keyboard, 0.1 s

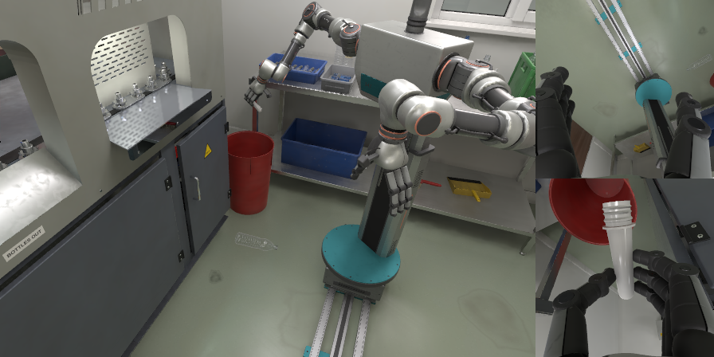R -63 800 1830, -35 89 28, -63 0 -77, 18, tips 0 -19 144, 23 17 146, 0 17 146, -23 17 146. L 285 516 666, 0 100 0, -54 0 84, 126, tips 0 76 145, 23 -74 147, 0 -74 147, -23 -74 147. Base. Camera 1712, 2 59 81, 100 -3 0

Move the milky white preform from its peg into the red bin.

R> a2 f12 w21 e1 x15
